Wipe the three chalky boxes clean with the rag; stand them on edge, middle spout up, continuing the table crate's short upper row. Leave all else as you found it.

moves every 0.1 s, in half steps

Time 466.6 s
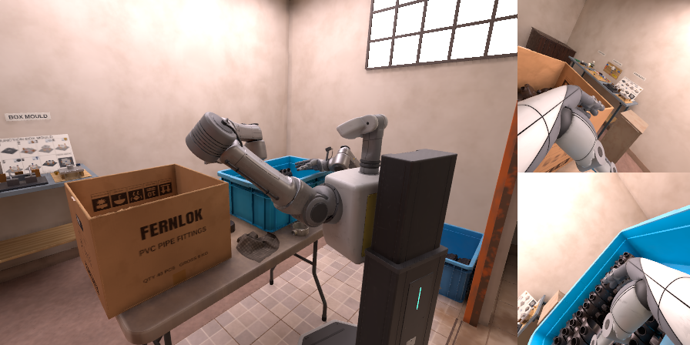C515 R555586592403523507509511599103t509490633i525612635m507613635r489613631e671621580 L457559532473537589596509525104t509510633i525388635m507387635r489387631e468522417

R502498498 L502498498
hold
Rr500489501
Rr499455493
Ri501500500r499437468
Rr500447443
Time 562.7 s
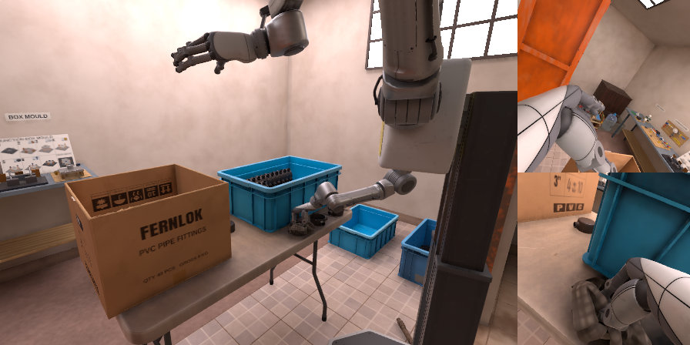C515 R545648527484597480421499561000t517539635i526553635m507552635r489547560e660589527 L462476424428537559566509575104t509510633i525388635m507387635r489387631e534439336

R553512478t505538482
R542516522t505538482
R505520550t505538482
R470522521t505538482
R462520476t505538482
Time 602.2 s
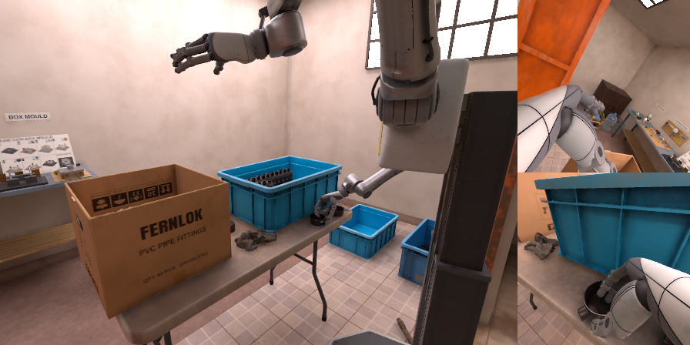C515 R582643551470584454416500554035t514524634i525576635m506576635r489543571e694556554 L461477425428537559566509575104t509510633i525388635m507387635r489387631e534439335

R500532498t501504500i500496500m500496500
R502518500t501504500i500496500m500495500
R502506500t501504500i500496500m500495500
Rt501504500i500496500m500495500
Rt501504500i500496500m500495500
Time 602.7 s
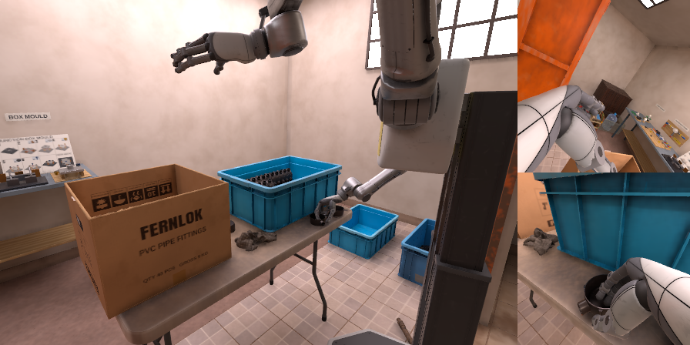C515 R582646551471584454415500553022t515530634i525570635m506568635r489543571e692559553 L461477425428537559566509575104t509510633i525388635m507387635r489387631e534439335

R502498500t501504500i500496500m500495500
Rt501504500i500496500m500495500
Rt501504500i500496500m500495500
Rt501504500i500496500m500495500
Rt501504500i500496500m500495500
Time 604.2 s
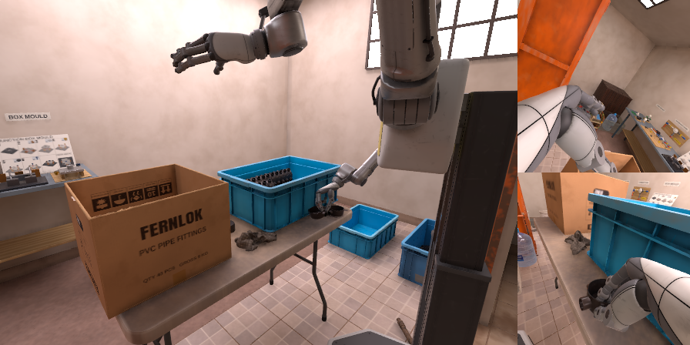C515 R582631549492591459401497511000t517541634i525558635m503555635r489544567e682536576 L461477425428537559566509575104t509510633i525388635m507387635r489387631e534439335

R497436495515438503500t502525489r500500497
R497434497515438505500t502526489r500501497
R495432497514440507500t502526489r500501497
R491428498513440512500t502526489r500501497
R490424500511438514500t501526489
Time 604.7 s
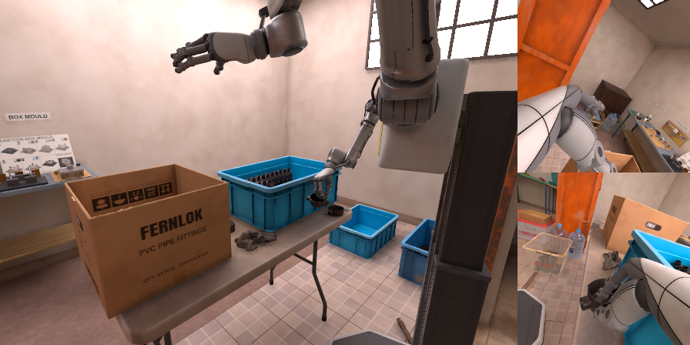C515 R581613549504596473411491455000t517541634i525558635m502554635r489545562e658507592 L461477425428537559566509575104t509510633i525388635m507387635r489387631e534439335

R490422502512438518500t501526489m504488493r500501498
R489422506511440522500t501526489
R488420509510440526500t500526488r500502499
R485418516511442532500t500526488m504487492
R483420526514448536500t500526488
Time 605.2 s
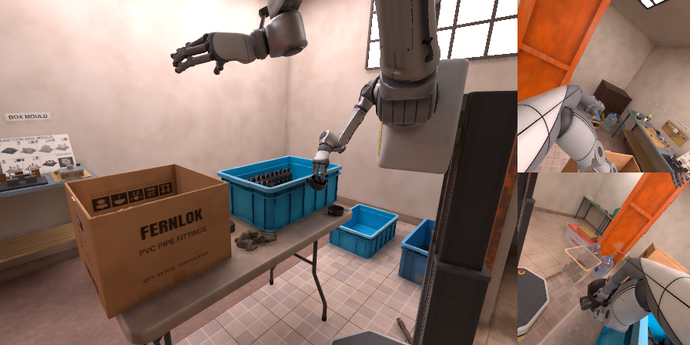C515 R576591553490598484452482414000t517541634i525558635m502554635r489547560e651489594 L461477425428537559566509575104t509510633i525388635m507387635r489387631e534439335

R481420533515450540500t500526489
R480422541516454544500t499526489
R479428552516458546500t499526489i497486494
R479434562520462547500t499526489
R477440573523466550500t498526489
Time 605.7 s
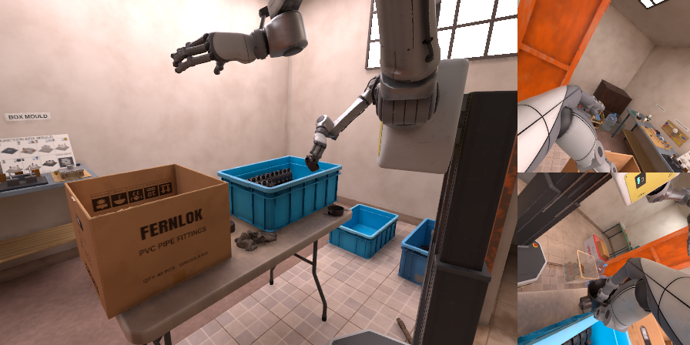C515 R569571567454588491497488401000t517541634i524557635m503554635r489547560e659481591 L461477425428537559566509575104t509510633i525388635m507387635r489387631e534439335

R475450581527470549500t498526488
R473460590531474548500t498526488
R470472599535474548500t498526488
R468482607539474547500t497526489
R463496611544474542500t497526489
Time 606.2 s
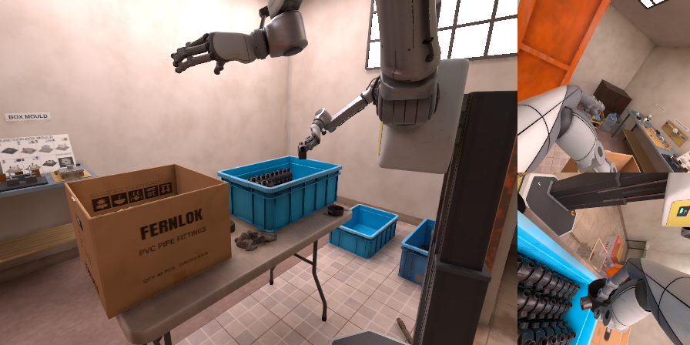C515 R559562595421561497522524405000t517541633i524557635m503554635r489547560e661482591 L461477425428537559566509575104t509510633i525388635m507387635r489387631e534439335

R458510609545474537500t497526489e462524512
R452526607548472534500t497526489
R445538602550470530500t496526489
R433556588551468526500t496526489
R425570570552466521500t496526489
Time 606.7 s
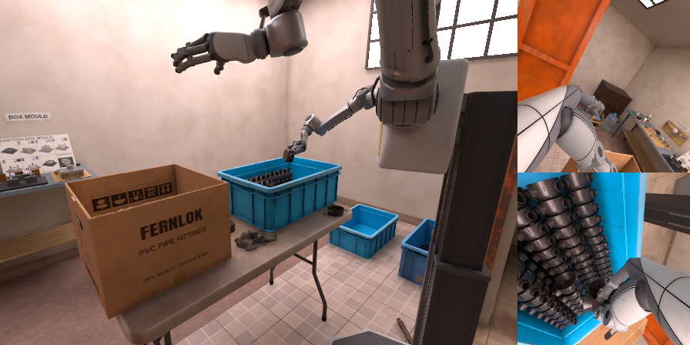C515 R543572622407537492533569435000t517541634i524557635m503554634r489547560e645495595 L461477425428537559566509575104t509510633i525388635m507387635r489387631e534440335

R418584545549468518500t495526488
R416592518546468514500t495526488
R430590497539472510500t495526489m502486492
R450580484530480506500t495526489
R472564484519488504500t494526489m501488493
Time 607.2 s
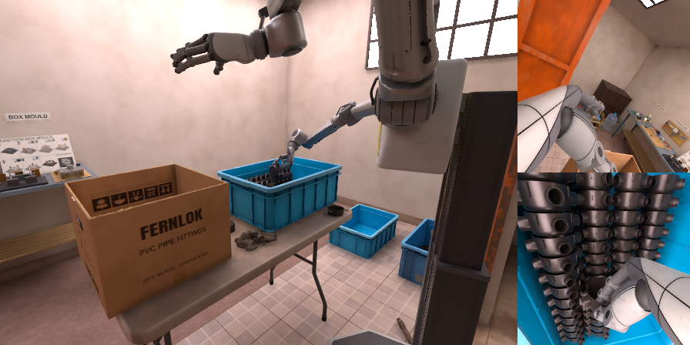C515 R524595625408531478537589472000t517541634i524556635m509554635r489547560e624516593 L461477425428537559566509575104t509510633i525388635m507387635r489387631e534440335

R487548487t494526488m498492496
R496528491t494526488i498488495m497494497
Rt494526489i498489495m497493497
Rt494525489m498489494
Rt494525490m499487493
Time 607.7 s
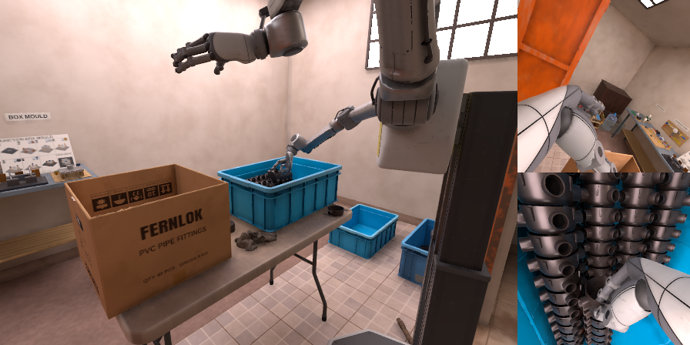C515 R523600624408531478536590474000t517542633i524556635m506556636r489547560e621521591 L461477425428537559566509575104t509510633i525388635m507387635r489387631e534440335

R502498498t494525489m499486492
R501514496502496498500t494525489
R501532494503492497500t493525489m499487493
R496542493505490497500t493525489m502485492
R494546491505490495500t493525489
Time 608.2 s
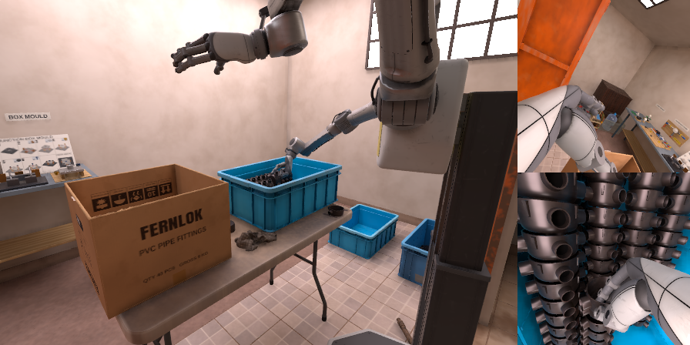C515 R523608623410534473540589479000t517541633i524557635m506555635r489547560e617526589 L461477425428537559566509575104t509510633i525388635m507387635r489387631e534440335

R491536488503492497500t493525489m500487493
R488520484t493525489m500489494
R486508485502500500500t492525489m500488493
R486506485t492525489
R491502488t492525489m497491495
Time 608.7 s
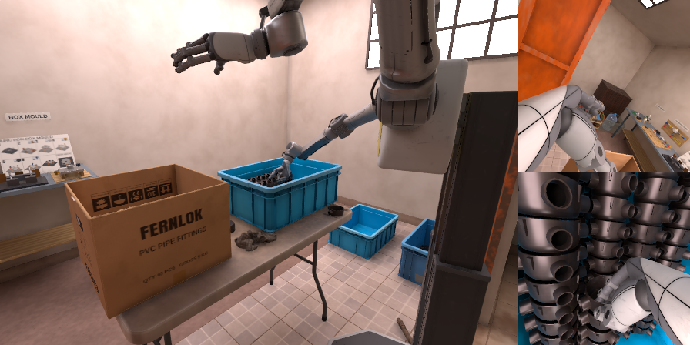C515 R519613619411535471541589481000t517541633i524556635m509555636r489547560e611531586 L461477425428537559566509575104t509510633i525388635m507387635r489387631e534440335

Rt492525489
Rt492525489
Rt492525489m498489494
Rt494521491i499491496m499490494
Rt497509497i500496499m500496498
Rt500499500i500501500m501500500
Rm500501500
Ri499501500m500501500
Rt500500499i500501500m499501500
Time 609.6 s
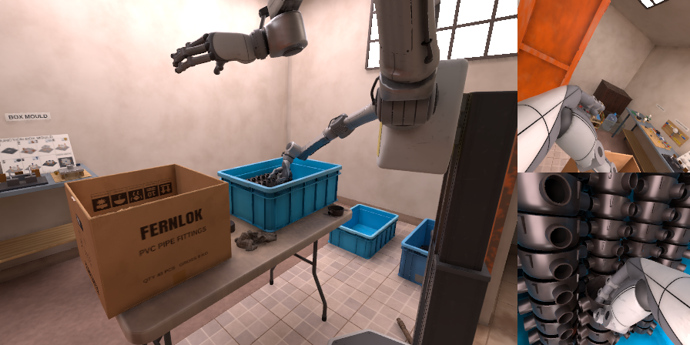C515 R519613619411535471541589481002t517539634i524558635m508557636r489547560e611531586 L461477425428537559566509575104t509510633i525388635m507387635r489387631e534440335

Rt500499500i500503500m500503500
Rt499495500i500506500m500507500r500499502
Rt498490500i501510500m500513499r500498506
Rt498488500i501512500m500514499r500497507
Rt498489501i501513501m500513500r500498507
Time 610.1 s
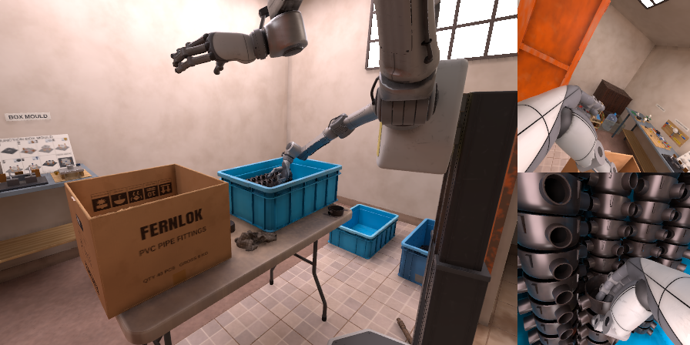C515 R519613619411535471541589481026t515528634i525570635m507571635r489544567e611531586 L461477425428537559566509575104t509510633i525388635m507387635r489387631e534440335

Rt498490500i501513500m500511500r500499505
Rt498490500i500512500m500511500
Rt499492500m500508500r500500502
Rt499496500
hold
Rt500501500i500501501
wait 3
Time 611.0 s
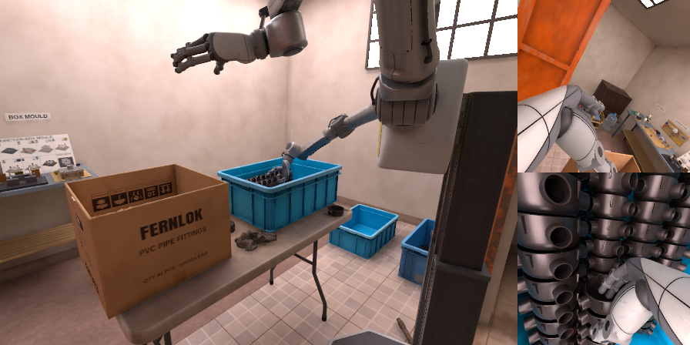C515 R519613619411535471541589481051t513517634i525585636m507584635r489544571e611531586 L461477425428537559566509575104t509510633i525388635m507387635r489387631e534440335

R504498499
R514496507
R525496519
R532496524
R532494524
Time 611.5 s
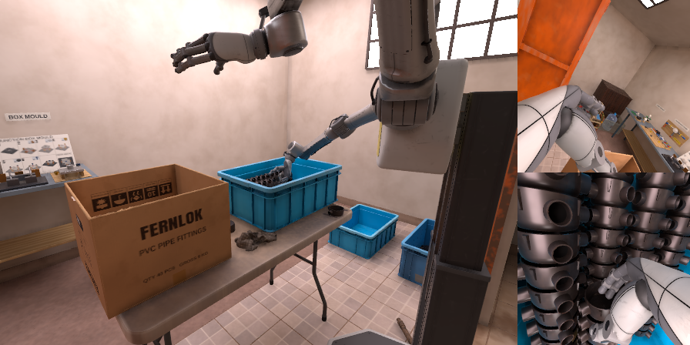C515 R523613623411535471541589481051t513517634i525585636m507584635r489544571e613532586 L461477425428537559566509575104t509510633i525388635m507387635r489387631e534440335

R527480521e503488505
R522464516
R527446510492516508500
R536430506482534520500
R548420496473544526500
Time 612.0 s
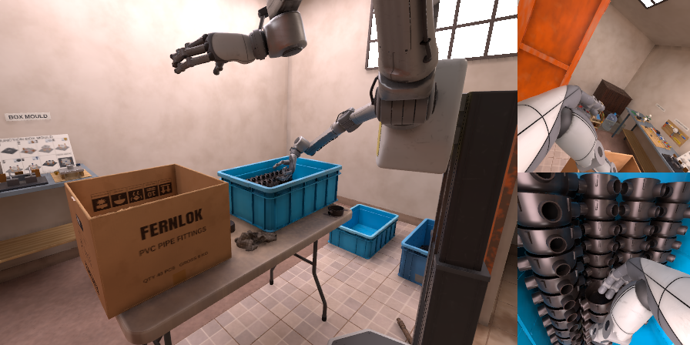C515 R530602628406528481532590471051t513517634i525585636m507584635r489544571e626522591 L461477425428537559566508575104t509510633i525388635m507387635r489387631e534440335

R556418486468546530500
R562420476462544531500
R565424467457542530500
R567430459453538529500
R574434453451534527500e611474474
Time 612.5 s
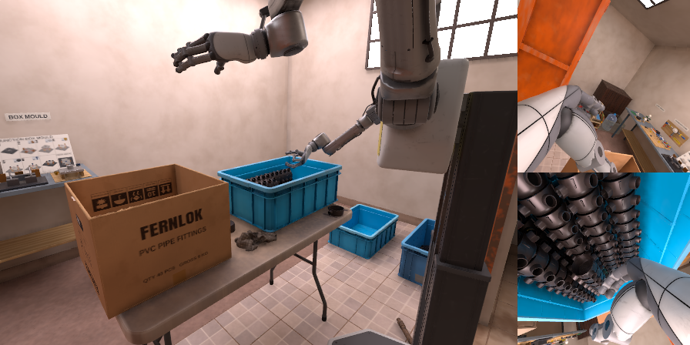C515 R546580623401503517491575434051t513517634i525584636m507584635r489544571e662514590 L462477425428537559566509575104t509510633i525388635m507387635r489387631e534440335

R581438449445530522500e600462472
R588442444441524519500e588446471
R593448441439518511500e570426474
R597454440437512504500
R600464441437508493500
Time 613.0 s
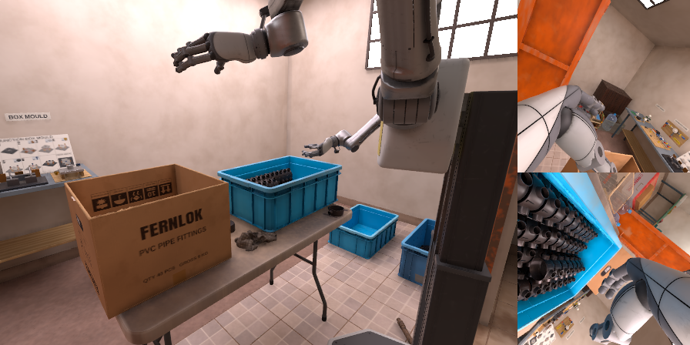C515 R571566609407508537467528410051t513517634i525584636m507584635r489544571e684495583 L462476425428537559566509575104t509510633i525388635m507387635r489387631e534439335

R598472444437504485500
R593484447440500476500
R590492452442498468500
R583502457447500463500
R577512461450500458500
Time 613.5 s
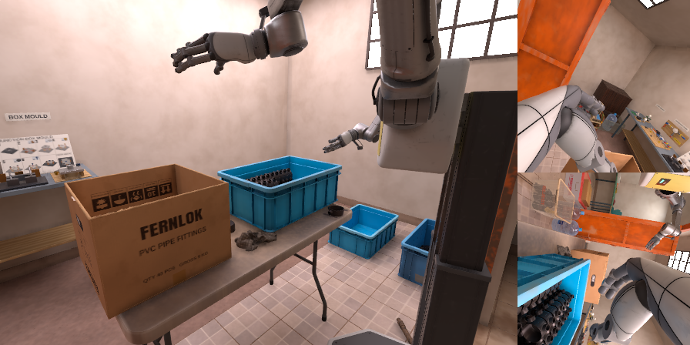C515 R596564596416549524465485408051t513517634i525584636m507584635r489544571e683469578 L461477425428537559566509575104t509510633i525388635m507387635r489387631e534439335

R572522464451504455500
R565532469455508453500
R558540473457512452500
R552548476459518452500
R545556480461522451500
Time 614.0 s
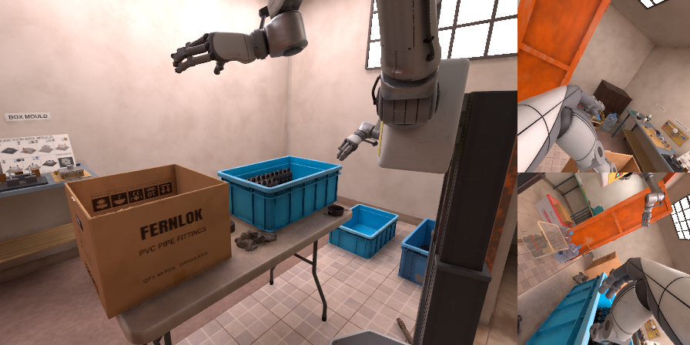C515 R614576587448585502445468423051t513517634i525584636m507584635r489544571e682466577 L461477425428537559566509575104t509510633i525388635m507387635r489387631e534439335

R540564485463526453500
R534574488464534457500
R527580494464538459500
R520586498465542463500
R513590501468546466500
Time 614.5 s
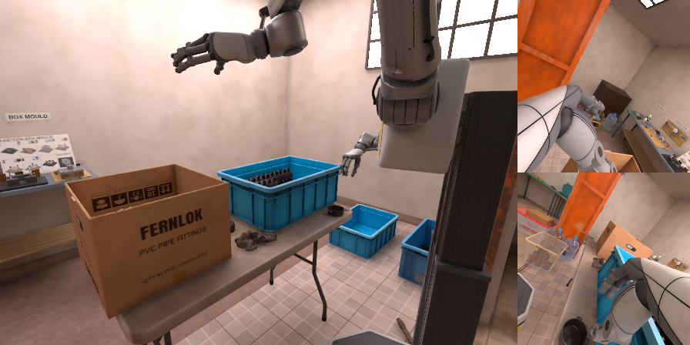C515 R624598584482596480413475457051t513517634i525584636m507584635r489544571e689484579 L462477425428537559566509575104t509510633i525388635m507387635r489387631e534439335

R505594505469548470500
R500594508469550472500
R498588509472552475500
R498580509473550479500
R501558506478542484500
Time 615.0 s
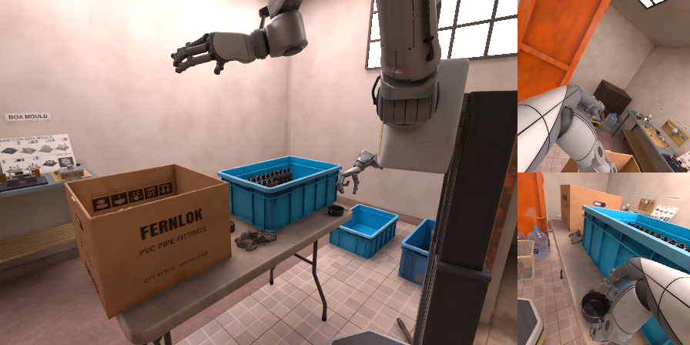C515 R625623586491590457400494507051t513517634i525584636m507584635r489544571e690509579 L461477425428537559566509575104t509510633i525388635m507387635r489387631e534439335

R504532501483532489500
R506512499492520493500
hold
hold
hold
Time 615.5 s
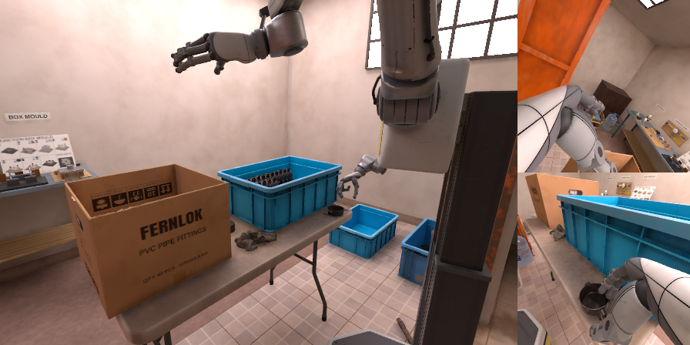C515 R625628586489587451403500523051t513517634i525584636m507584635r489544571e691512578 L462477425428537559566509575104t509510633i525388635m507387635r489387631e534439335

R490512490500502500500t500501500i500498500m500499500
R477528480500506500500t501505500i500495500m500495500
R468540474500508500500i500494500
R466544475500508500500t501505500i500494500m500495500
R473544479500506502500t501504500i500493500m500495500
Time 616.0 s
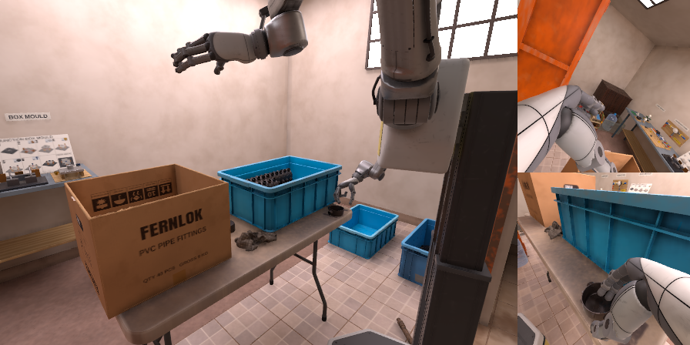C515 R619636581486586451404501528041t514522634i525578636m507579635r489544571e690521577 L462477425428537559566509575104t509510633i525388635m507387635r489387631e534439335

R481544486502504502500t501504500i500493500m500495500
R490540492502504500500t501504500i500493499m500495500
R499534496t501504500i500493499m500495500
R502520498t501504500i500494500m500495500
Rt501504500m500495500
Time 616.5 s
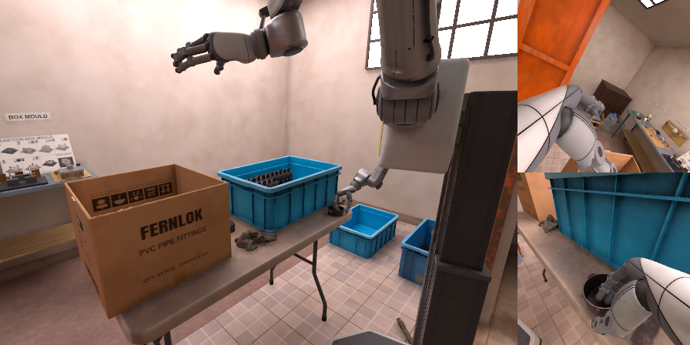C515 R616646580485586452405500531025t515528634i525568635m507571635r489544571e688531574 L461477425428537559566509575104t509510633i525388635m507387635r489387631e534439335

Rt501504500i500496500m500495500
Rt501504500i500494500m500495500
Rt501504500m500495500
Rt501504500i500495500m500495500
Rt501504500i500494500m500495500
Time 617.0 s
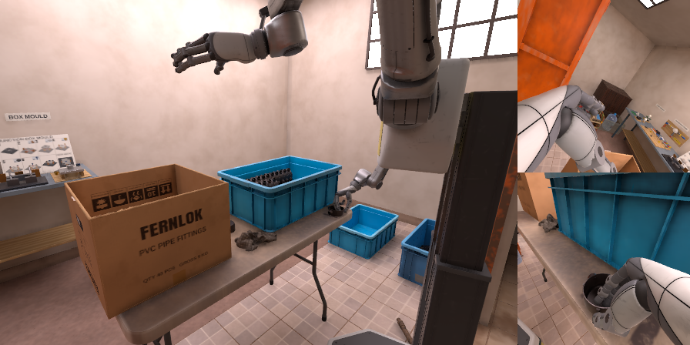C515 R616646580485587452405500531012t516534634i525561636m507563635r489544571e688531574 L461477425428537559566509575104t509510633i525388635m507387635r489387631e534439335

Rt501504500i500494500m500495500
Rt501505500m500495500
Rt501505500m500494500
Rt500502500
R501498496500502500500t500507498i499494498m499497498r500500499
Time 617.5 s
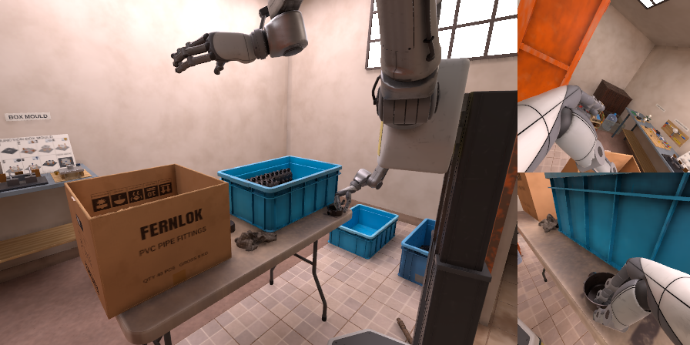C515 R616646580485587452405500531001t516538635i526555636m507557636r489544571e688531574 L461477425428537559566509575104t509510633i525388635m507387635r489387631e534439335

R498498490500514500500t501515494i498491496m499494495r500500497
R494498483500528500500t502521491i497489495m499492494
R490496474500544502500t502520492i497490496r500500497
R484494465500556502500t502520492i497490496m499491495r500500497
R484494467502562500500t502519493r500500497
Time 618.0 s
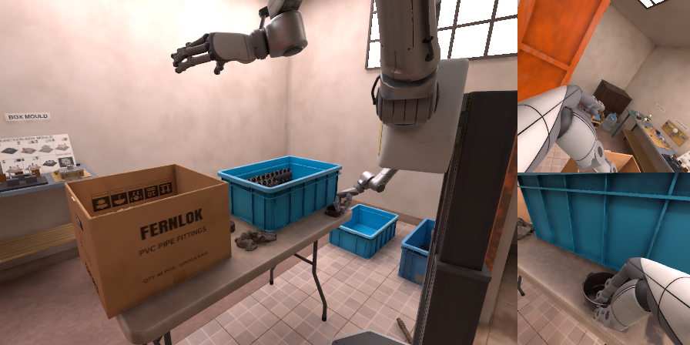C515 R612646575470586458419500559000t517540634i526553635m508556634r489544567e703541558 L462477425428537559566509575104t509510633i525388635m507387635r489387631e534439335

R485496470502564500500t502520493m498491496r500501497
R484496473502566500500t502520493r500501497
R480498474502566500500t501520493r500501497
R478500476502566500500t501520493r500501497
R474500477502566500500t501520492e381598295
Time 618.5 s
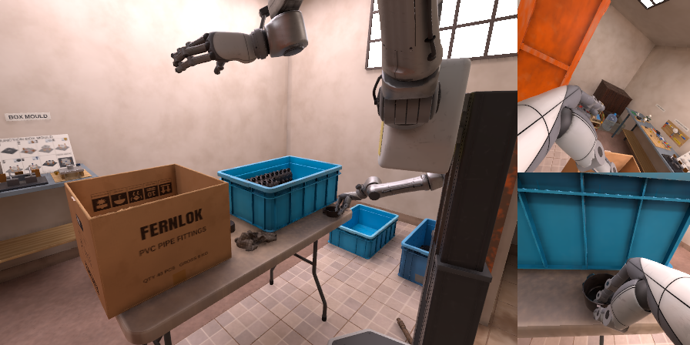C515 R607645568452586483467501594000t517540634i526553635m506556635r489545562e703574500 L462477424428537559566509575104t509510633i525388635m507387635r489387631e534439336

R473502477502564500500t501520492r500501498e368572328
R471504478502560500500t501520492e373548368
R474504483502550500500t501520492r500501499e391528405
R481504490502538500500t501520492e416516436
R489504494500520500500t501520492e452508468
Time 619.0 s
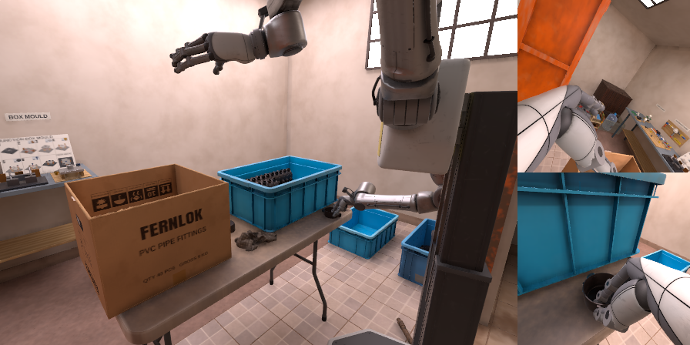C515 R600646565451587508516500599000t517540634i526553635m506556635r489547560e674586468 L461477424428537559566508575104t509510633i525388635m507387635r489387631e534439336

Rt501520493e481502490
R500500500500502500500t501520492
Rt500520492i497489496
Rt500520492
Rt500520492
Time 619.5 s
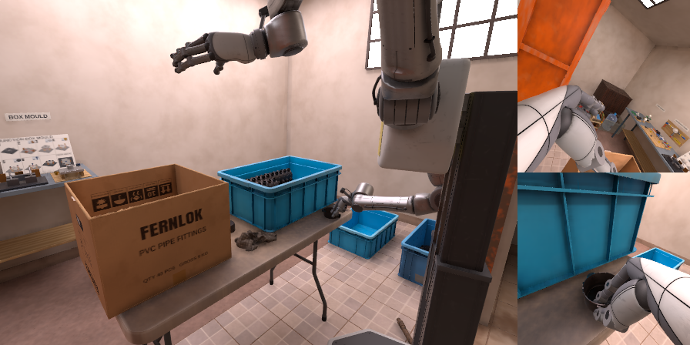C515 R599646564451587509519500598000t517540634i526553635m506556635r489547560e671586466 L461477424428537559566508575104t509510633i525388635m507387635r489387631e534439336

Rt500520492
R502500502t500521492
R503502503t500521492
Rt500521492
Rt500521492
Rt500521492
Rt500521492
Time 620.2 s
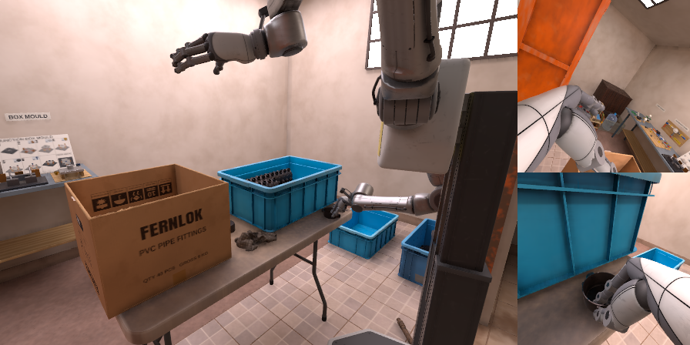C515 R599647565451587509519500598000t517539634i526552635m506556635r489547560e671586467 L461477424428537559566508575104t509510633i525388635m507387635r489387631e534439336

Rt500511497i498495498m500496498
Rt500500499i500501500m500499500
Rt500499500m500501500
hold
Rt500500499i500501501m500501500
Rt500500499m500501500
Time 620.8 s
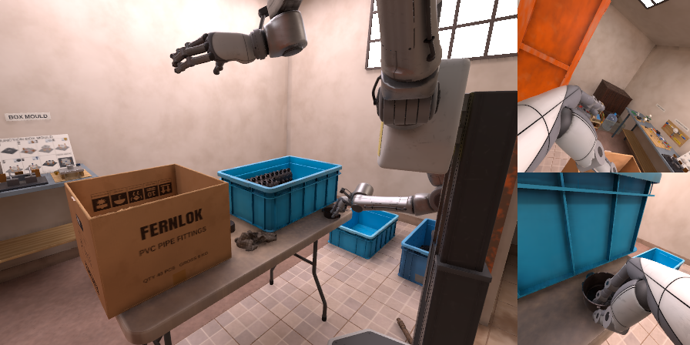C515 R599647565451587509519500598003t516537634i527555636m506558635r489547560e671586467 L461477424428537559566508575104t509510633i525388635m507387635r489387631e534439336

Rt499496500i500505501m500506500r500500501
Rt499492500i499508499m500511499r500498505
Rt498489500i501519499m500513500r500497507
Rt498489500i500518499m501513500r500497507
Rt498490501i500516500m501511501r500499506
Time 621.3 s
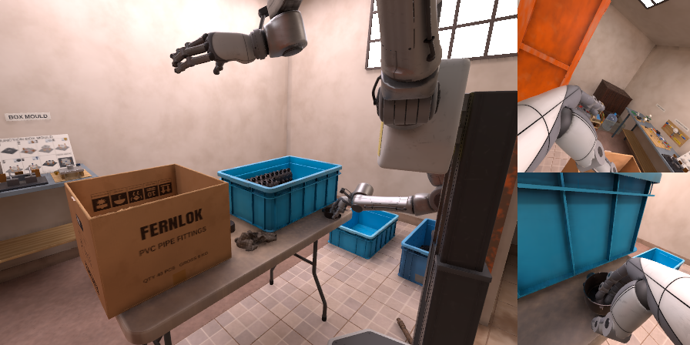C515 R599647565451587509519500598032t514524634i526572635m507573635r489543568e671586467 L461477424428537559566508575104t509510633i525388635m507387635r489387631e534439336

Rt499494500i499509500
Rt500498500m500503500
Rt500501500r500500501
Rt500502500
Rt500502500
R502486502500494500500t500502500e529496518
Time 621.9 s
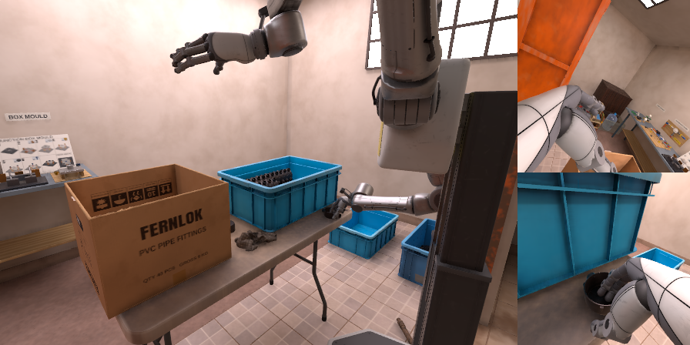C515 R599646565451587509518500598039t514522634i525578635m507578635r489543571e671586467 L461477424428537559566508575104t509510633i525388635m507387635r489387631e534439336

R502464502500486502500e570488548
R505452505500472502500e615474594
R510456510498456502500e641454637
R513468513497442503500e636432665
R514486517497432503500e616412681
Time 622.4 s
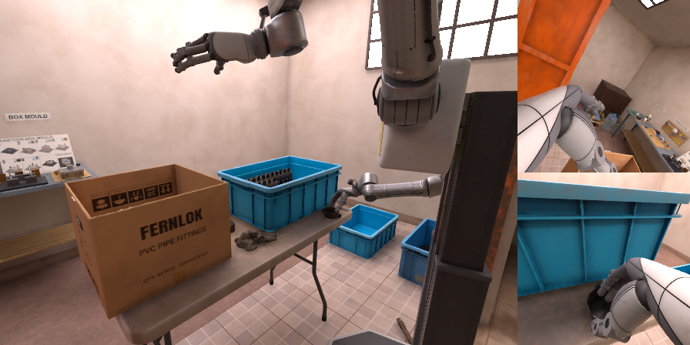C515 R601636566450586490480500598038t514523634i525579635m507578635r489543571e699577494 L462476424428537559566509575104t509510633i525388635m507387635r489387631e534439335

R517498521497428503500e586394698
R517500521497428503500e554378707
R515498521497428503500e516368712
R515498521497428503500
R515498521498428502500
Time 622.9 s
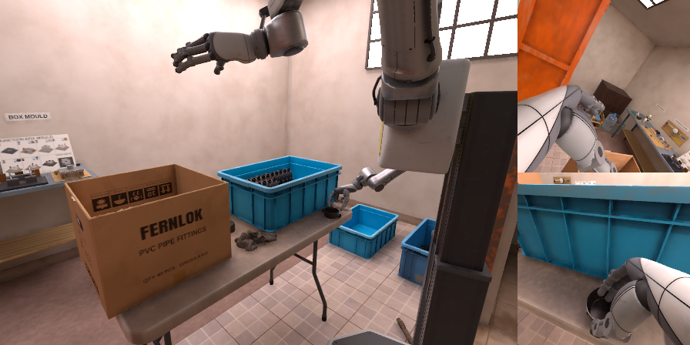C515 R605637570467585459423501564038t514523634i525579635m507578635r489543571e709546548 L462477425428537559566509575104t509510633i525388635m507387635r489387631e534439335

R517498523498430502500
R517496521498440502500e404420621
R514494519498452500500e423452576
R510494510498468500500e448476544
hold
